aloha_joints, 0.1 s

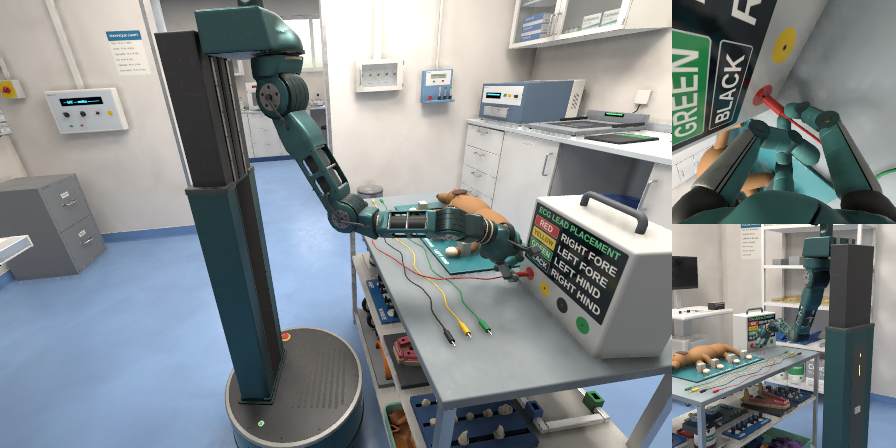R joints 22 23 76 -135 38 -42, 662 -140 50, 53 11 -84, -84 0 -54, 16, tips 0 29 105, 8 5 153, -9 5 153. Torso joints 622. Base. Camera 266 -830 518, -8 91 -42, 100 6 -5
[0.392, 0.409, 1.327, -2.348, 0.663, -0.731, 0.11, 0.000, 0.029, 0.105, 0.008, 0.005, 0.153, -0.009, 0.005, 0.153, 0.622, 0.000, 0.000, 0.000]

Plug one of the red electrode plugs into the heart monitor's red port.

[0.391, 0.413, 1.326, -2.350, 0.663, -0.728, 0.12, 0.000, 0.029, 0.105, -0.010, -0.005, 0.142, 0.009, -0.006, 0.141, 0.622, 0.000, 0.000, 0.000]
